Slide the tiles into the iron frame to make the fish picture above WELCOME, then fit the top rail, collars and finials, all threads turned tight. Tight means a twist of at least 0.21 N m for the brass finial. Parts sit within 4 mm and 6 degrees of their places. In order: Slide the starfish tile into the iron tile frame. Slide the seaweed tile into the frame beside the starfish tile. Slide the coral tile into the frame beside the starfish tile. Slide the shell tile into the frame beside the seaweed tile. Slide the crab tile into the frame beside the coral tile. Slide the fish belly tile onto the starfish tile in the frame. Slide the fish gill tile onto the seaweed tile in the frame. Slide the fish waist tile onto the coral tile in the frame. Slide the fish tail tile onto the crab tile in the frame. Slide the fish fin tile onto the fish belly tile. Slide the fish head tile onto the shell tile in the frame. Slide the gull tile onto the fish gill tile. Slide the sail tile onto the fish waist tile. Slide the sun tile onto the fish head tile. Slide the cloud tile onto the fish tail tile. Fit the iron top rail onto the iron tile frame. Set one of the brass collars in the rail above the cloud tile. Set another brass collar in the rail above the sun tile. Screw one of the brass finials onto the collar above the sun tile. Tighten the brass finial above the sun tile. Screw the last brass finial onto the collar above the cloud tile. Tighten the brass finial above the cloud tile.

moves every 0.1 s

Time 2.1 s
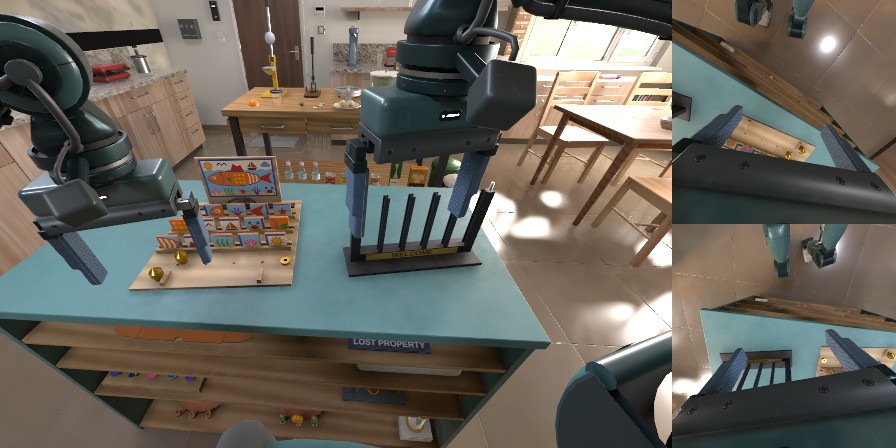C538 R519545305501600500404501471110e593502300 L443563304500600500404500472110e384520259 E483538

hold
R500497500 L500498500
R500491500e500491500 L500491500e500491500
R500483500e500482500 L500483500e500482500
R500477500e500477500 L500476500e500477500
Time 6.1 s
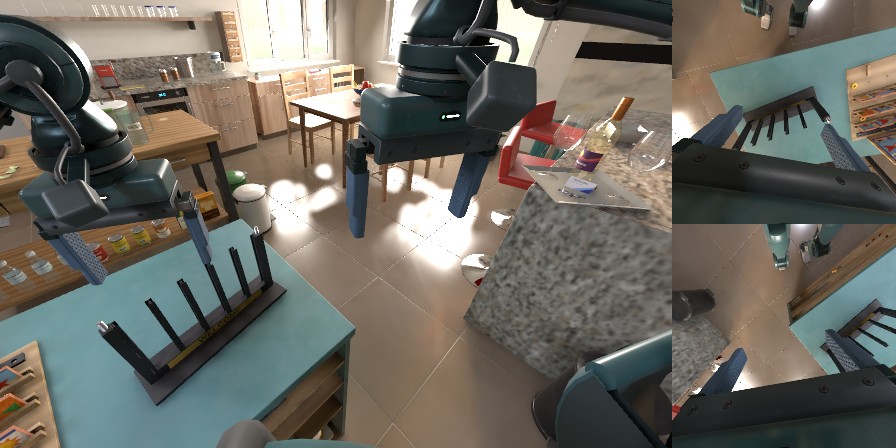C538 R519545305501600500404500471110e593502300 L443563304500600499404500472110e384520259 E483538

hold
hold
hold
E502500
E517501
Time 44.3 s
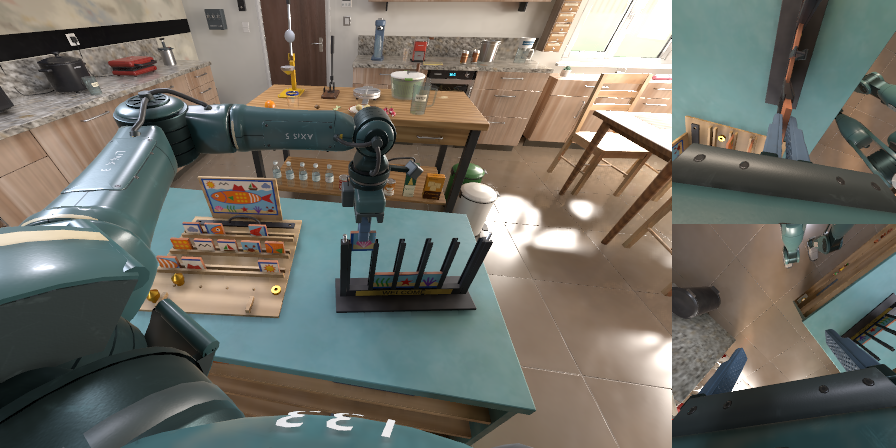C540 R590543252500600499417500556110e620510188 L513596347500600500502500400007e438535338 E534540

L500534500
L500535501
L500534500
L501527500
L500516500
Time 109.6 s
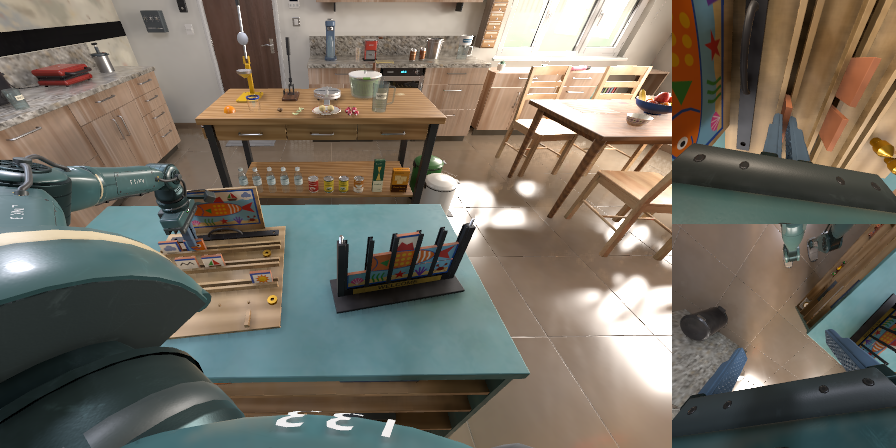C540 R590545252500600499417501556110e620511187 L396635384500600500510500401007e399549316 E534540

L500478500
L500464500
L501453500
L502444499
L504439498
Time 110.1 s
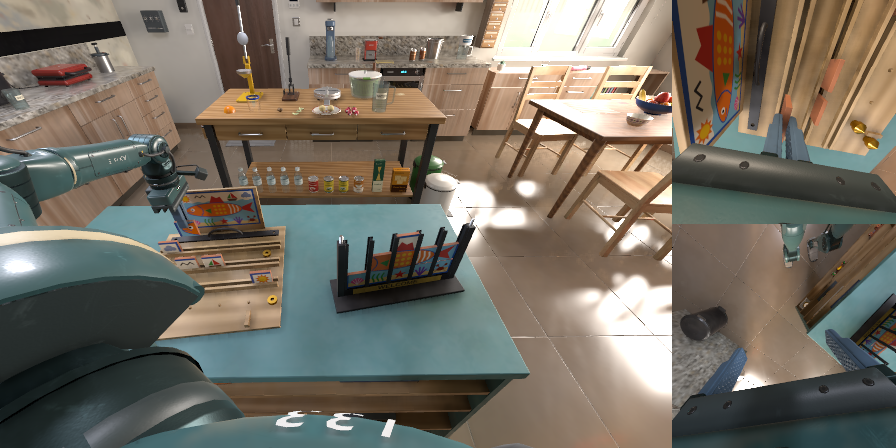C540 R590545252500600499417501556110e620511187 L397615384499600500510500401007e394543311 E534540

L508436497
L513437495
L519439494499499500500
L525442492
L532446491
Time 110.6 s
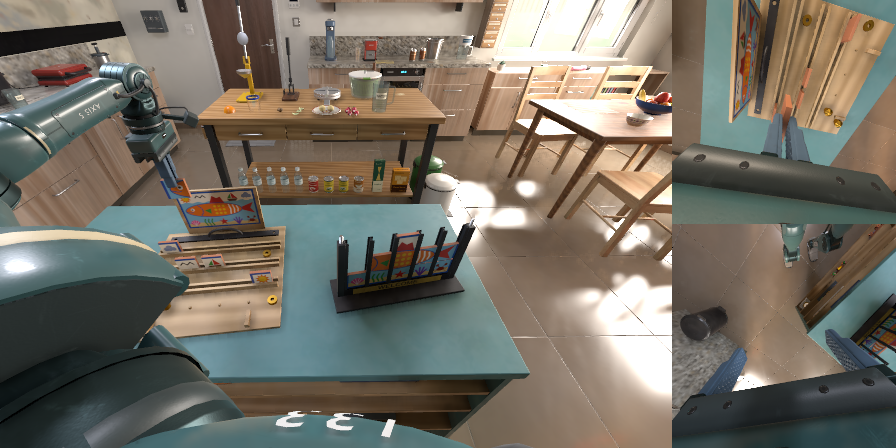C540 R590545252500600499417501556110e620511187 L403584382499600500511500401007e393540309 E534540

L535451490500499500500
L528467492
L519483494
L513492496
L512492497
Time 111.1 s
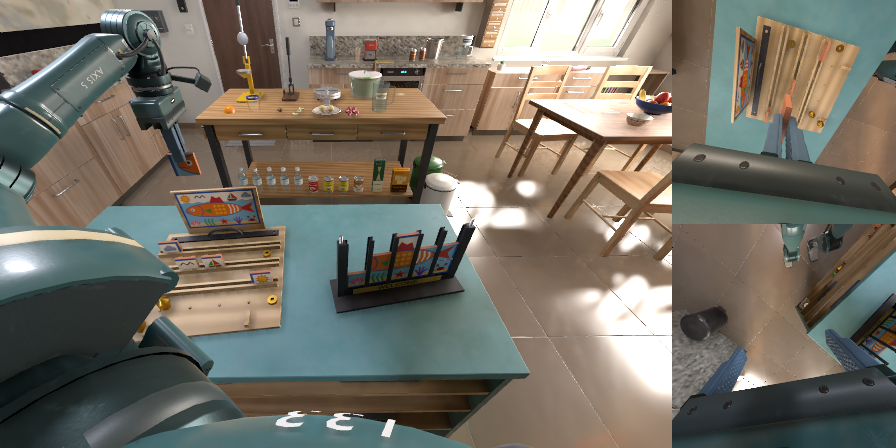C540 R590545252500600499417501556110e620511187 L417566378499600500512500401007e395539312 E534540

L513491497
L513491496
L512492496
L513492497
L520490495500499500500
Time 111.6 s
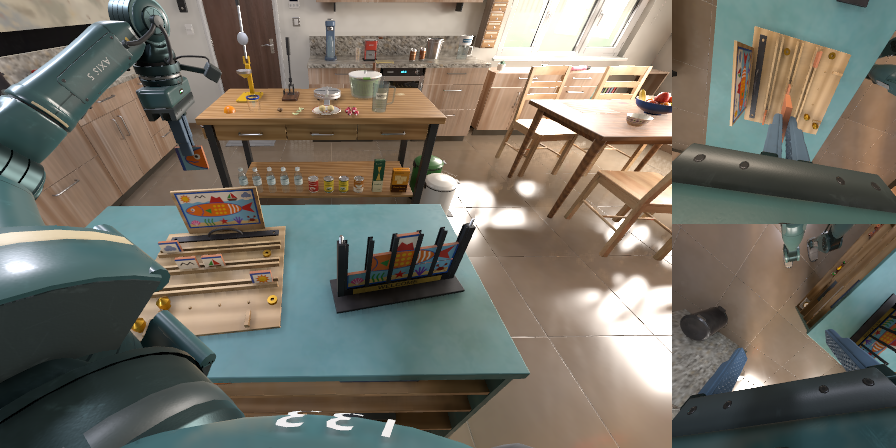C540 R590545252500600499417501556110e620511187 L424561376499600500512500401007e397538314 E534540

L527488492
L532487490
L539487488e509484507
L549489486500499499500e512485510
L558492483e516485513
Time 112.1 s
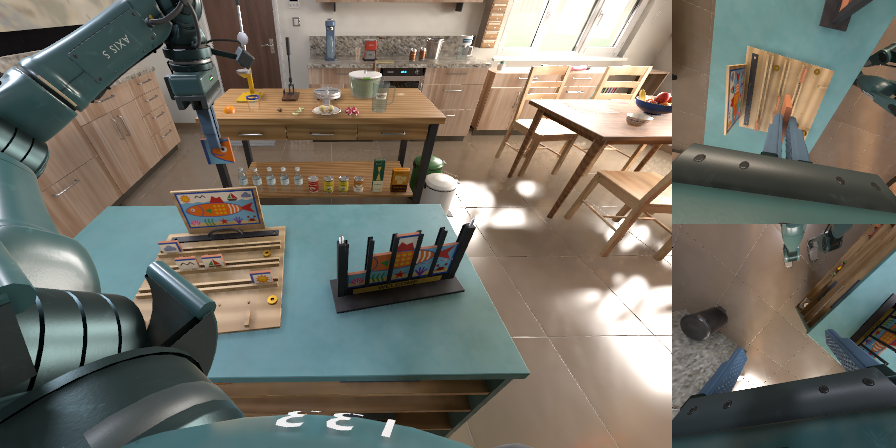C540 R590545252500600499417501556110e621511187 L444555370499600501513501401007e401531317 E534540

L562498481500499500500e520485515
L563503481500499500500e523485516
L562508482e526487517
L560513483500499499500e528489517
L560519483e531491517
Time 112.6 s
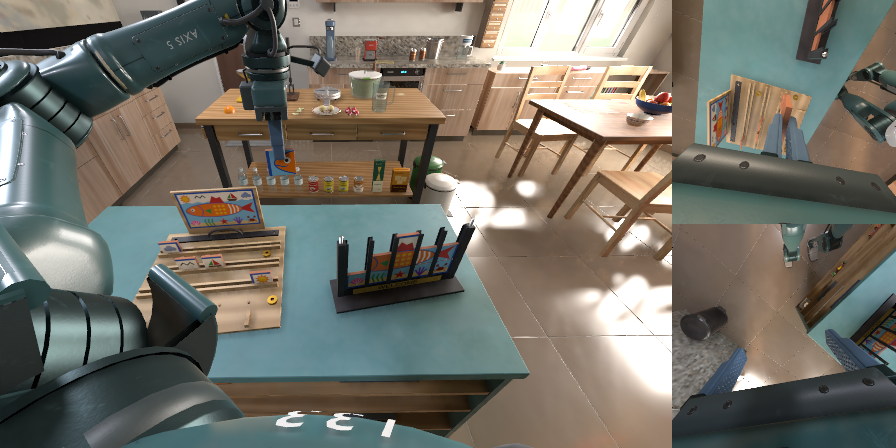C540 R590545252500600499417501556110e620511187 L476557360499600500515501401007e413524326 E534540

L559524483500499499500e534493517
L556528484e535496516
L552534485500499499500e535500515
L547541487
L537543490500499499500
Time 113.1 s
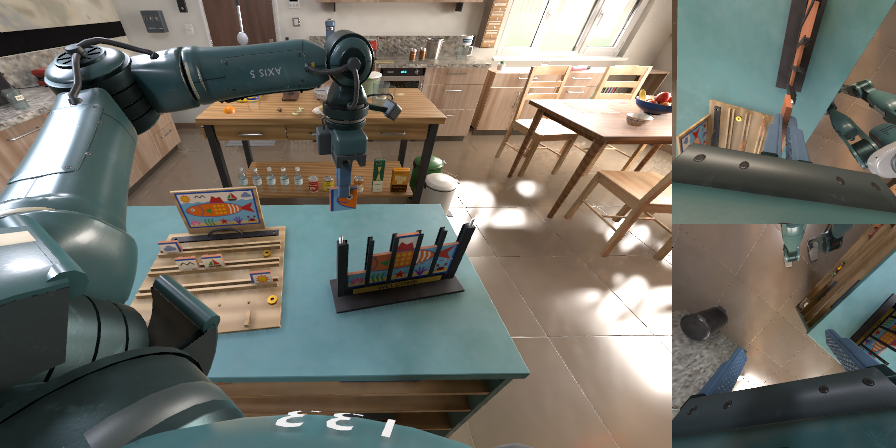C540 R590545252500600499417501556110e620511187 L504574352499600500517500401007e432523334 E534540

L523539494
L511529497
L504514500
L501504501
hold
